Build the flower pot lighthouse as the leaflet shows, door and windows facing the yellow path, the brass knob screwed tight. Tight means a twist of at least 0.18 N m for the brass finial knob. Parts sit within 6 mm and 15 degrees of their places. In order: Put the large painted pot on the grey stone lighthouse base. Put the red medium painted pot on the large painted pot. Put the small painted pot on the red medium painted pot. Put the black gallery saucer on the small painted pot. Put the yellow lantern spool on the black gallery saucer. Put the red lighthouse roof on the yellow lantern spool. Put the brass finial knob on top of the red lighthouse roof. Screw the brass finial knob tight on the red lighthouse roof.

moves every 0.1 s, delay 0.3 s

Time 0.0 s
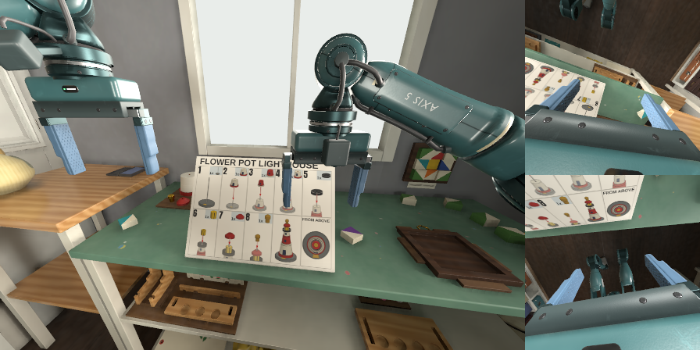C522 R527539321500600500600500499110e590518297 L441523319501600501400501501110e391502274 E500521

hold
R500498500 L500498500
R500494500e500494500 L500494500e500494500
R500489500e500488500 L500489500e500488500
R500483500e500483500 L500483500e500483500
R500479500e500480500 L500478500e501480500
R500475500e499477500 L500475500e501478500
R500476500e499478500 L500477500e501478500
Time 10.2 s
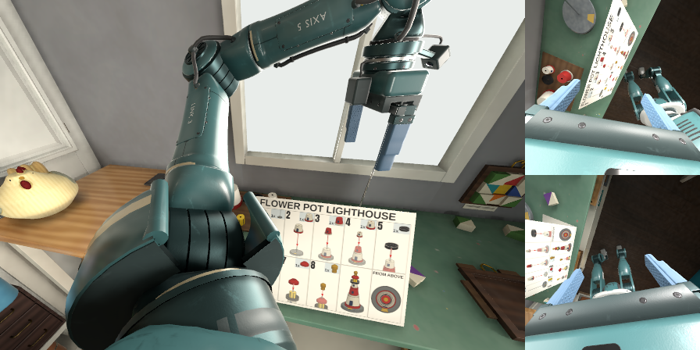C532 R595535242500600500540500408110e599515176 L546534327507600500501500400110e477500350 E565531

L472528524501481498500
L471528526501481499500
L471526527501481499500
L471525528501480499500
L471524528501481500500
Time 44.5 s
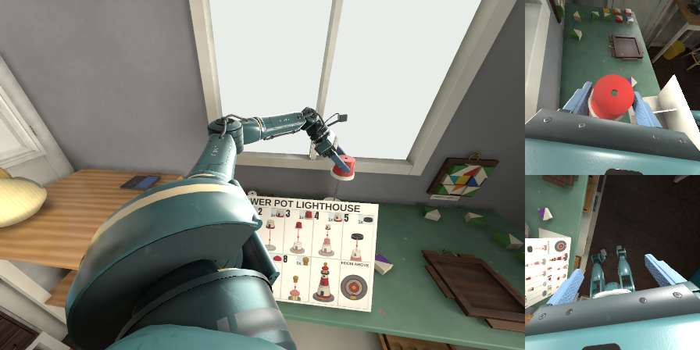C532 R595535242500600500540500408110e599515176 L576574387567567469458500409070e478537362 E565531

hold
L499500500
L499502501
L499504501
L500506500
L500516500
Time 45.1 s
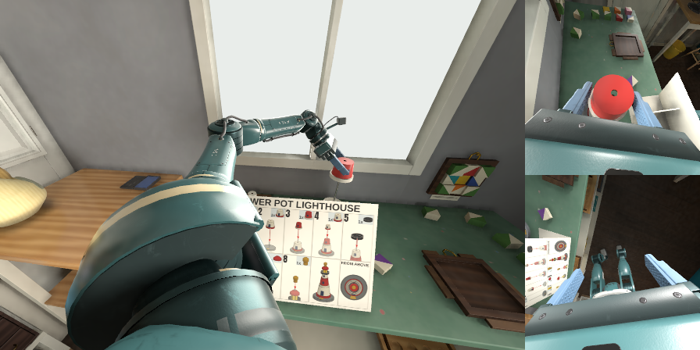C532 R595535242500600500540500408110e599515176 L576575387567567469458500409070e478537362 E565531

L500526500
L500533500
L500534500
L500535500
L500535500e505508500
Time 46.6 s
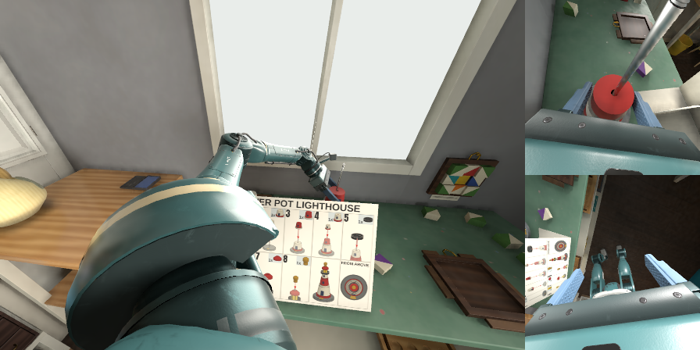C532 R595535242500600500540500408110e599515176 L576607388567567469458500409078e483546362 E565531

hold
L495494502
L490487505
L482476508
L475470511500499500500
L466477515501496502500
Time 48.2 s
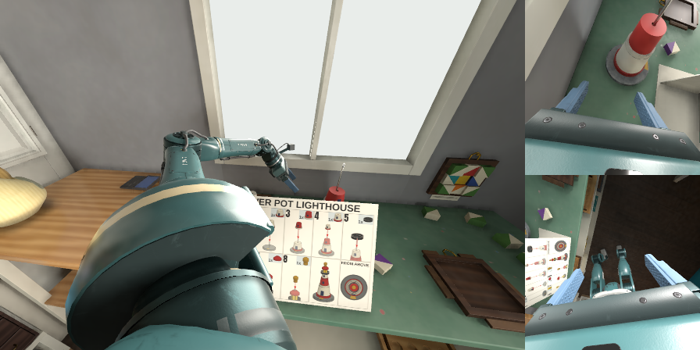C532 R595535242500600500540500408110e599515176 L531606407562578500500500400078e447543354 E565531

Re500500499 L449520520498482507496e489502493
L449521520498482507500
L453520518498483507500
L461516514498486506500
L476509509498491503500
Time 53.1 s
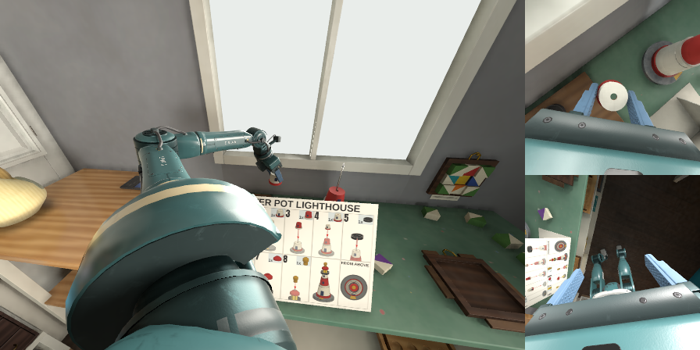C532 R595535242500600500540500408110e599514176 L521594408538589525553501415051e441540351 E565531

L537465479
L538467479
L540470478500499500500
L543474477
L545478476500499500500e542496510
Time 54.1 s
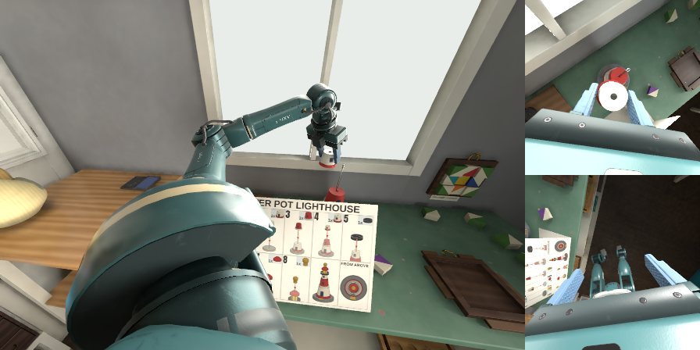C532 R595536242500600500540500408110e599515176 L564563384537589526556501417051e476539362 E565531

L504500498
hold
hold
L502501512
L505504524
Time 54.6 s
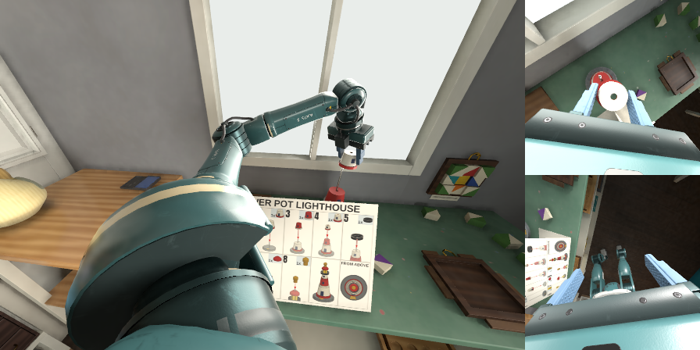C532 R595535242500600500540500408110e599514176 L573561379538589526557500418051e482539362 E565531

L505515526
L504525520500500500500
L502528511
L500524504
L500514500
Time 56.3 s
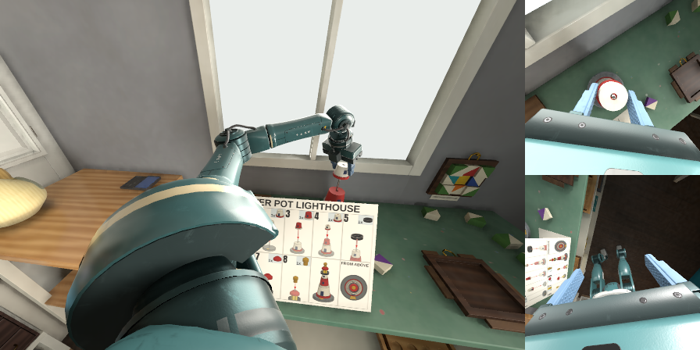C532 R595535242500600500540500408110e599514176 L575580389538589526557500418051e482544362 E565531

L500521500
L500510500
L500503500
L500502500500500501521
hold
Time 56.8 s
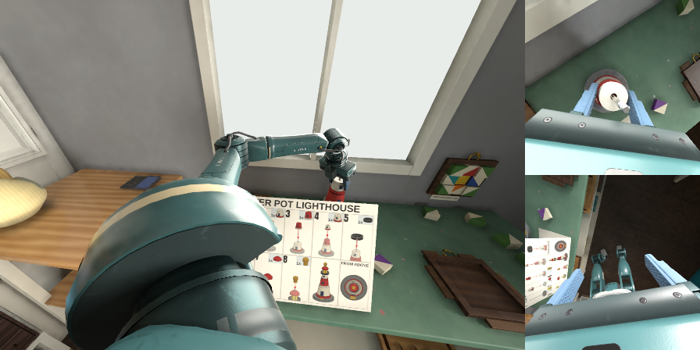C532 R595535242500600500540500408110e599514176 L575594389538589526557500418051e481547362 E565531

L500501500
hold
hold
hold
L496494497
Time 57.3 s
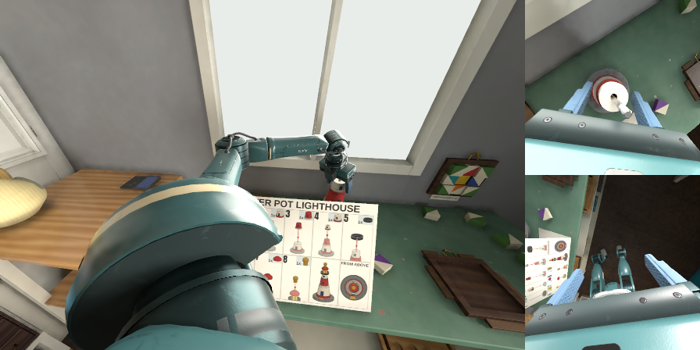C532 R595535242500600500540500408110e599514176 L575595390537589526557500418072e481548362 E565531

L491486493
L484476489
L477471487499499500500
L467478494499494500500
L458492503499489501503
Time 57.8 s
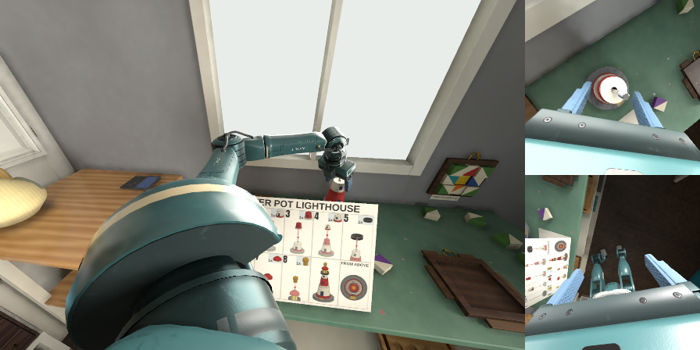C532 R595535242500600500540500408110e599514176 L571589387537589526557500418072e477546362 E565531

L454508513499485502500
L453519520499482502500
L452525523499481501500
L451525524499481501500
L451524523498481501500
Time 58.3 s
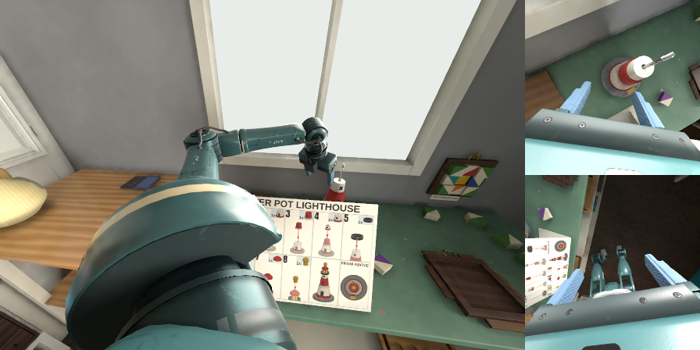C532 R595535242500600500540500408110e599514176 L549588390529590532573500432075e460543359 E565531

L452524523498481501503
L453524522498481501500e481498492
L452524523499481501500e484499492
L452524523499481501500e486498493
L451524522498481501503e489497494
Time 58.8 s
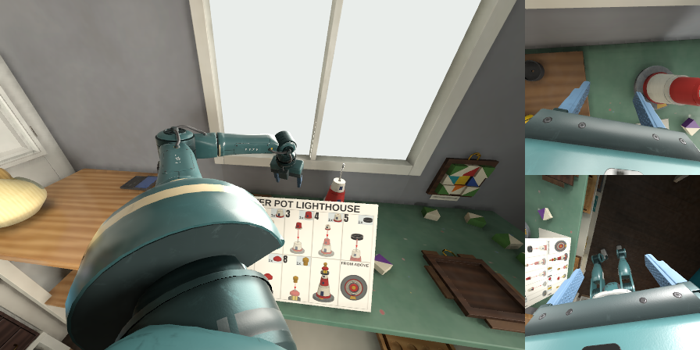C532 R595535242500600500540500408110e599514176 L526600402517591537591500459078e448540355 E565531

L452524522498481500500
L452524521499481500500
L452524521499480501500
L453523521498481500503
L453524521498481500500
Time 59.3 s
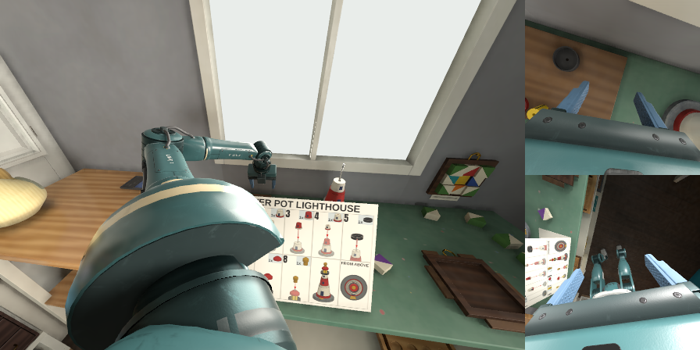C532 R595535242500600500540500408110e599514176 L497614415501593537600500497081e441539351 E565531

L455523520499482500500
L466518515499486500500
L476511510499491500500
L490505505500496500500
hold
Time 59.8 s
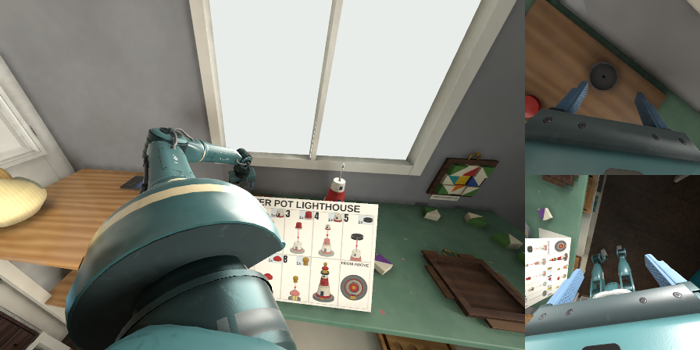C532 R595535242500600500540500408110e599514176 L474625426490594533596500529084e443539352 E565531

L500500500
hold
L500501500
L500508501
L499517503
L499523503
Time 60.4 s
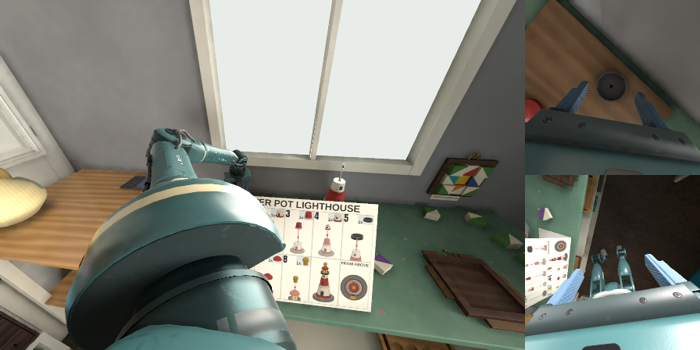C532 R595535242500600500540500408110e599514176 L470627428488594532594500534084e444540353 E565531

L499525502
L500521501
L500515501
L500508500
L500503500
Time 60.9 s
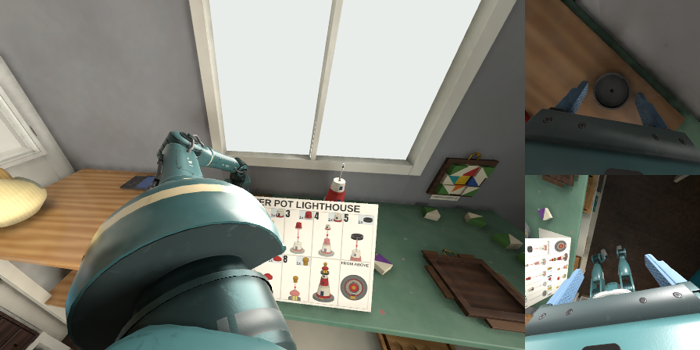C532 R595535242500600500540500408110e599514176 L470638429488594532594500534084e449543355 E565531

hold
L500500500500500500495
hold
L500500500500500500495
hold
L500500500500500500495
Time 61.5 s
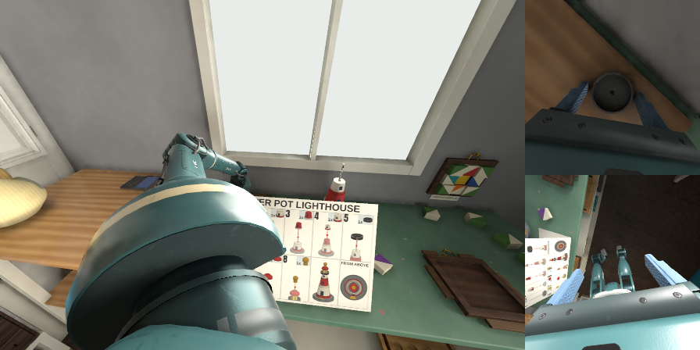C532 R595535242500600500540500408110e599514176 L470640429488594533594500534079e452545356 E565531

hold
L500500500500500500495
hold
L500500500500500500495
hold
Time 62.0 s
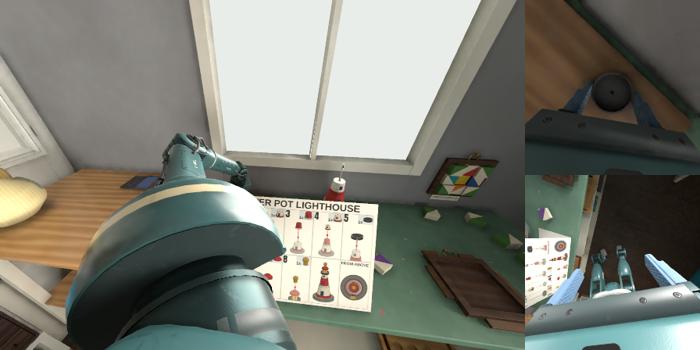C532 R595535242500600500540500408110e599514176 L470640429488594533594500534069e452545356 E565531

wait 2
L500489500
L503476498499501500500
L513466493500506500500
L525461489500512500500e478491490
L534460485500515500500
L538462482500517500500
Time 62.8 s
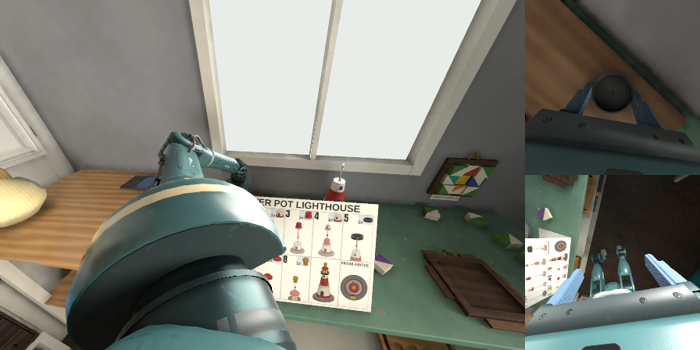C532 R595535242500600500540500408110e599514176 L471634428489594532595500532067e447541354 E565531

L540464481500519500500
L541464481499519500500
L541464481499518500500
L540464481500518500500
L540464481500519499500
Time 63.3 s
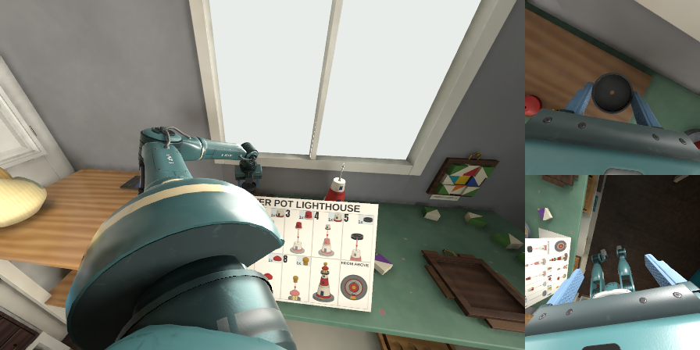C532 R595535242500600500540500408110e599514176 L488615420498594535600500506067e440539350 E565531

L541463481499519499500
L541463480499519500500
L540465480500518500500
L540465480500518500500
L542465479500519500500
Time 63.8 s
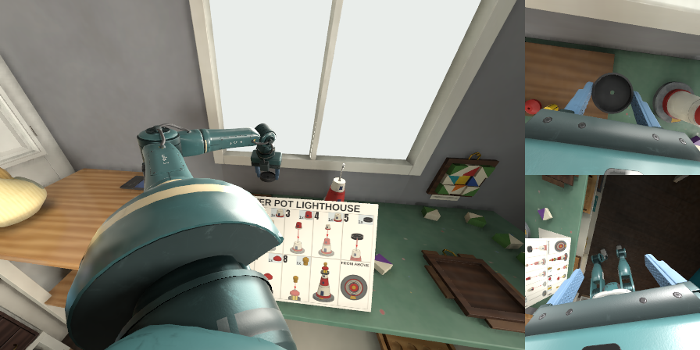C532 R595535242500600500540500408110e599514176 L512593408511594532595500468067e443539352 E565531

L543468478500519500500
L545471478500519500500
L546475477499519500500
L547479476499519500500e537499510
Re500498499 L549484475500520499500e538497508
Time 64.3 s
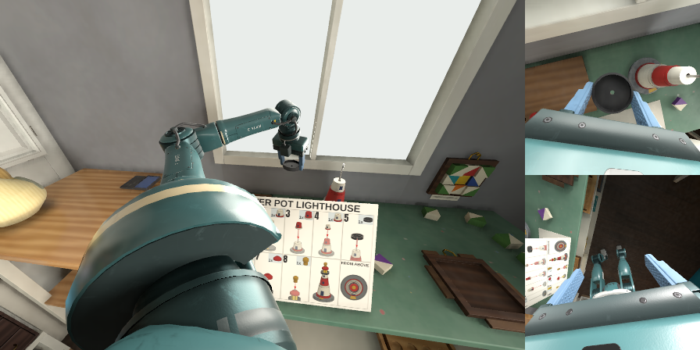C532 R595535242500600500540500408110e599514176 L535575396521594527578501437067e457541358 E565531

L549488475500519499500e539497505
L543493478500516499500
L535496482500513500500
L519499490500507500500
L506500497
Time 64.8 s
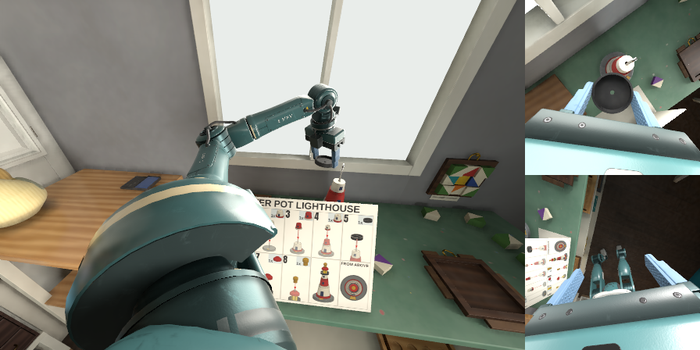C532 R595535242500600500540500408110e599514176 L560565383529594517550500414067e477540362 E565531

L500500500
hold
L501500501
L504500506
L508500512
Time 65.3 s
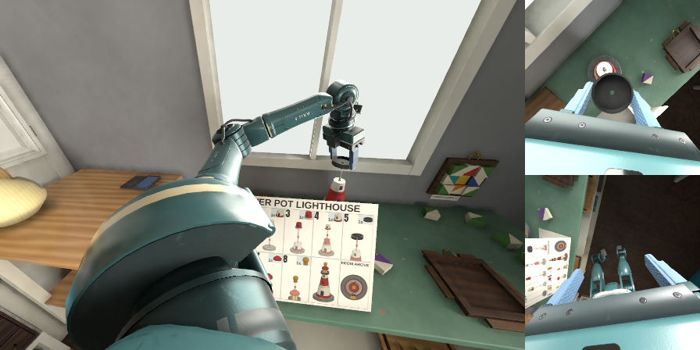C532 R595535242500600500540500408110e599514176 L568565379531594514542500409067e482540362 E565531

L512500518
L513502520
L509506514
L504509506
L501509502
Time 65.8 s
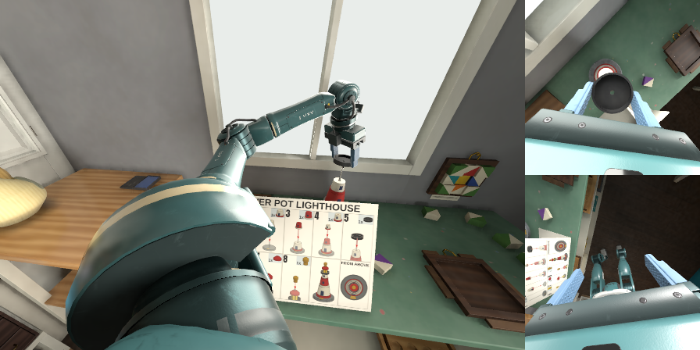C532 R595535242500600500540500408110e599514176 L571565385530594514542500409067e488540361 E565531

L500509500
L500516500
L500525500
L500541500
L501548500
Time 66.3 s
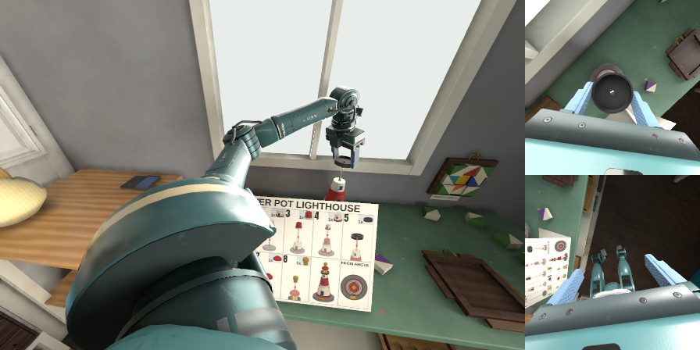C532 R595535242500600500540500408110e599514176 L573569388531594515543500410067e488541362 E565531

L502532501
L500520500
L500520500
L500518501498500502517
L500515501
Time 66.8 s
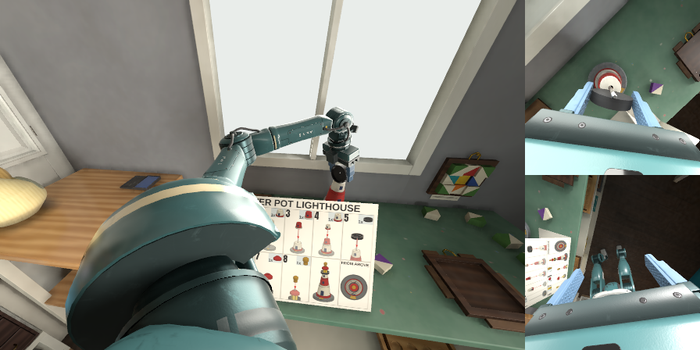C532 R595535242500600501540501408110e599514176 L574582389532593516543501410067e485546362 E565531

L500512501
hold
hold
hold
hold
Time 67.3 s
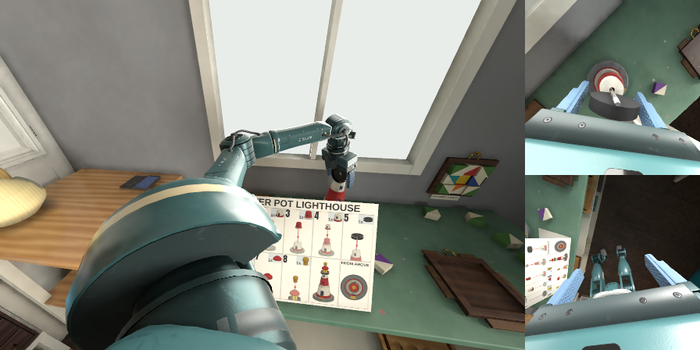C532 R595535242500600500540500408110e599514175 L573587388530594514542500409084e485546361 E565531

hold
hold
L501500499
L501500498500501499495
hold
L500500500500500500500
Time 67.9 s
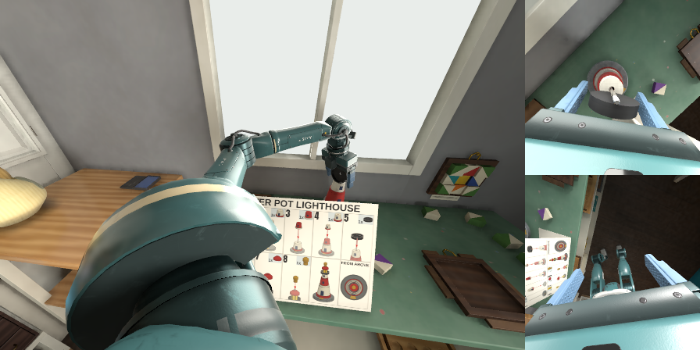C532 R595535242500600500540500408110e599514176 L573587388531594514543500410084e485546362 E565531

L500500500500500500495
hold
L500500500500500500495
hold
L500500500500500500495
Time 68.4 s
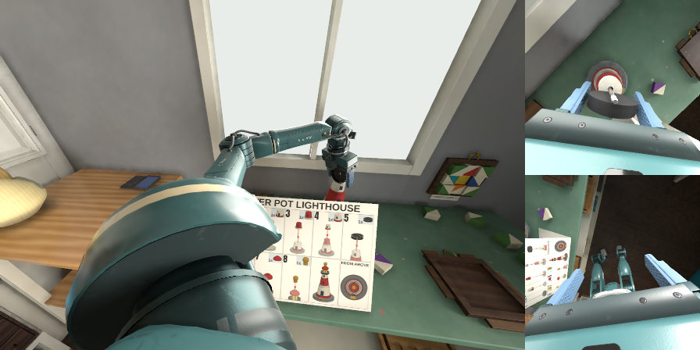C532 R595535242500600500540500408110e599514176 L573587387531594514542500409074e484546362 E565531

hold
L500500500500500500495
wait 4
L499498499
L497494499500499501500
L490487499499496503500
L484481500497493506500
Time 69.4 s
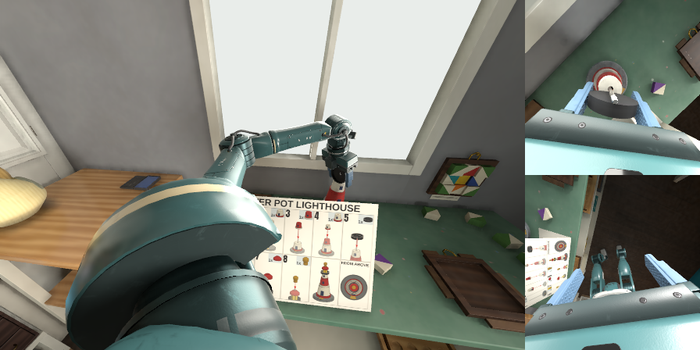C532 R595535242500600500540500408110e599514176 L573587387531594514542500409067e485546362 E565531

L480479502495490508500
L479480503494487510500
L478480503493486511500
L479480503492486511500
L478480503491486510500
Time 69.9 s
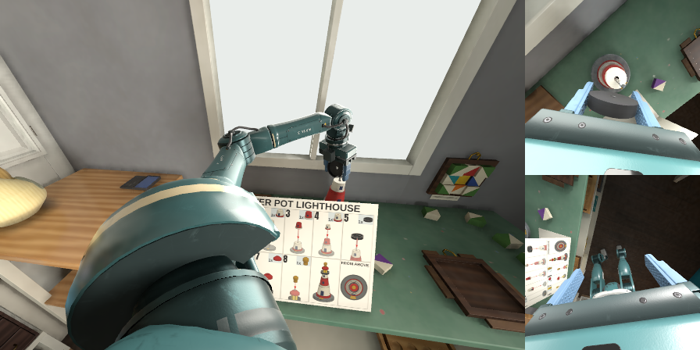C532 R595535242500600500540500408110e599514176 L566579388521597512553500415067e485543362 E565531

L480481502492484509500
L488488501495471506500
L496496500498458503500
L500500500500452501500e501496500
L500500501500450500500
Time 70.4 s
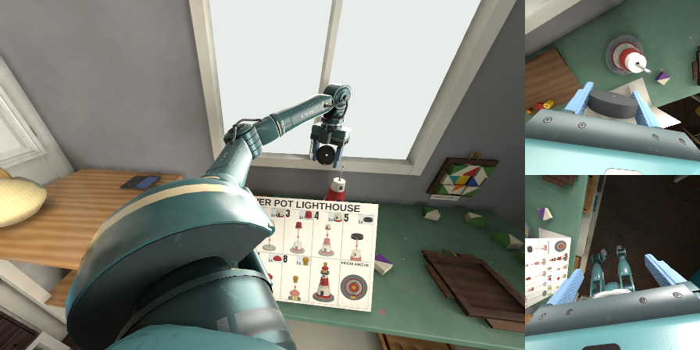C532 R595535242500600500540500408110e599514176 L555568389501600501576500435067e490539361 E565531

L500500500500450500500
L500500500500450500500
L500500500500450501500
L500500500500450501500
L500500500500450501500
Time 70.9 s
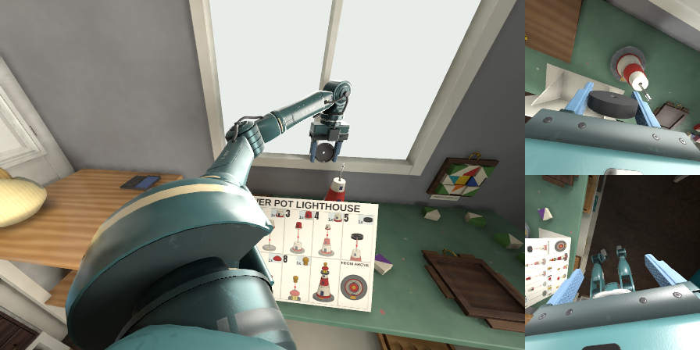C532 R595535242500600500540500408110e599514176 L555568390500600500599500511067e490538361 E565531

L500500500500450500500
L500500500500450500500
L500500500500453499500
L504500500499471493500
L508499500498490486500
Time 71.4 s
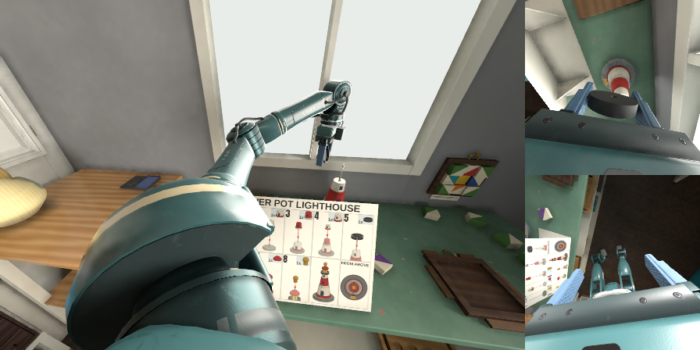C532 R595535242500600500540500408110e599514176 L555568389500600500550500586067e491539361 E565531

L511498499498498481500
L511498499499500480500
L510497500499500481500
L510497500499500481500
L511497499499500481500
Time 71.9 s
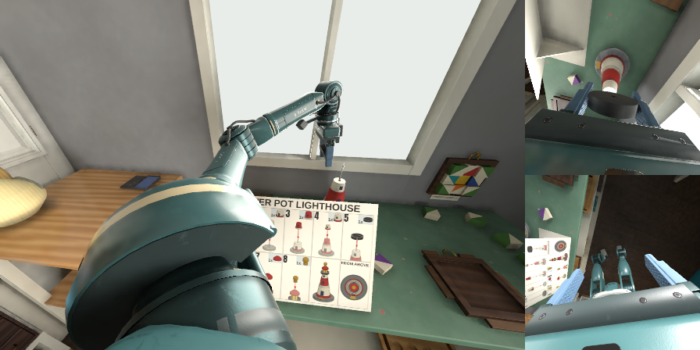C532 R595535242500600500540500408110e599514176 L558568389522597498507500600067e481542362 E565531

L511497499499500481500
L510497500499500481500
L510497500499500480500
L511497499499500480500
L513498499499500481500
